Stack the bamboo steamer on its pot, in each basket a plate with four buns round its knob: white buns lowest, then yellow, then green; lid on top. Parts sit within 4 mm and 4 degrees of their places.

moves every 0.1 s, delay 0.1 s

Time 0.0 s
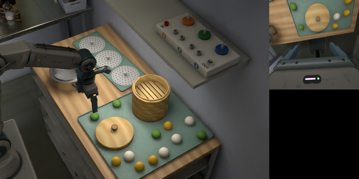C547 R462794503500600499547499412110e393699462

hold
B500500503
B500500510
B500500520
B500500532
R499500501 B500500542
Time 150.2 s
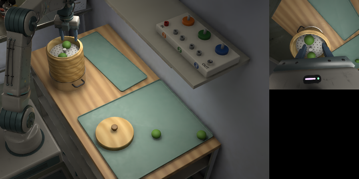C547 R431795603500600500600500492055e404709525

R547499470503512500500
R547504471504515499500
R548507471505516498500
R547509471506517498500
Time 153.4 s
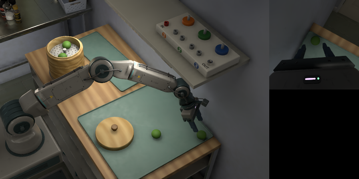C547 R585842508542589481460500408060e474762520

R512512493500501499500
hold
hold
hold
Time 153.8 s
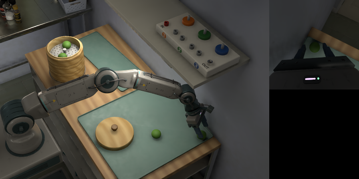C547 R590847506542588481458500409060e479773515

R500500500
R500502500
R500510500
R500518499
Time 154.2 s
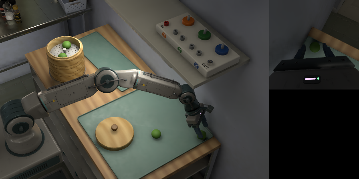C547 R590847506543588481458500409060e479772515

R500521499
R500518500
R500510500
hold
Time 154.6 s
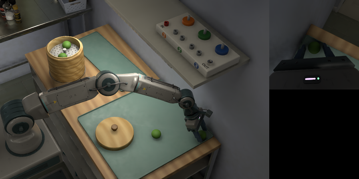C547 R590855506543588481458500409060e480777515

R500500500
R499500501500500500478
hold
R500500500
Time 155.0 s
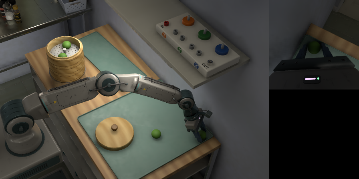C547 R590855506543588481458500409044e480777515

hold
hold
hold
hold
R498489501
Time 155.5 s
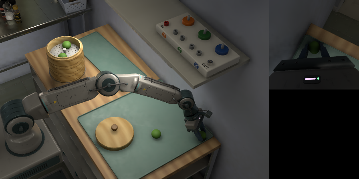C547 R590855506543588481458500409039e480777515

R494478504
R480470512500499500500
R466471520e472454531
R457473527500498500500
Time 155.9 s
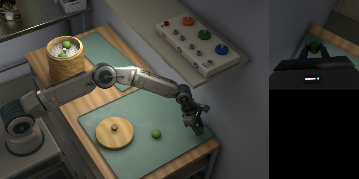C547 R584847509543588481459500409039e477769518

R454477528499497500500
R452479527499497500500
R452481528500497501500
R452481529500497501500
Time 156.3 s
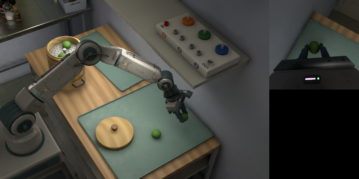C547 R565837520544588483463500407039e462750531

R452482529500497500500
R452482529500497500500
R452482529500496501500
R452482528499496501500
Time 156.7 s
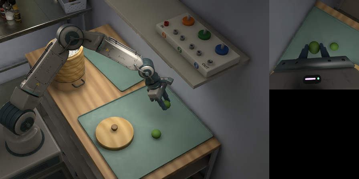C547 R545830532545588485467501405039e444735537

R452481528499497500500
R452481529500497500500
R453482529500497501500e454484507
R453482528500497501500e453486506
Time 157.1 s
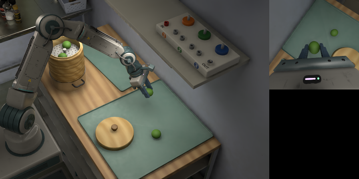C547 R524822543546588487472501404039e425726540

R452482529500497500500
R452482528500497500500
R452482528499497501500
R453482528499496501500
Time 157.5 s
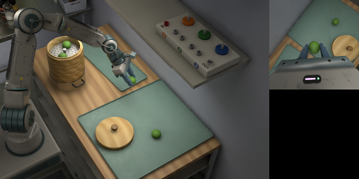C547 R504814555546588490477501403039e406720541

R452482529500496500500
R452482528500497500500
R453482528500497500500
R453482528500497500500
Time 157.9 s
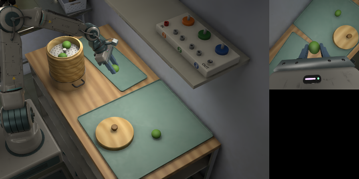C547 R484806566546588492482500402039e388716537

R452482528500497500500
R452482529500497501500
R453482529499496501500
R453483528499496500500e471503491
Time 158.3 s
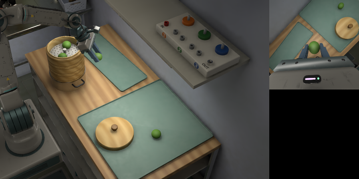C547 R464799578546588494486500401039e374714532

R452484528500497500500e471505493
R451487529500497500500
R453492528
R463503522500499500500
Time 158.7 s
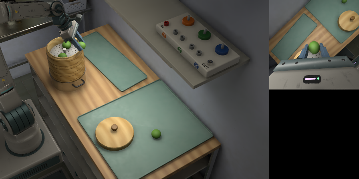C547 R444793590547588496491500400039e362716528

R475510515500499501500
R489509507
hold
hold
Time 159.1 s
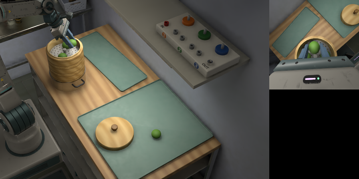C547 R435795595547588496492500400039e357719529

hold
R501515499
R501529499
R500532499
R500524499
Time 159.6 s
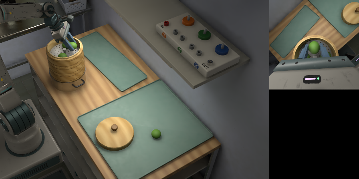C547 R435801595546588496492500400039e356720531

R500514499
R500506500500500500516
hold
hold
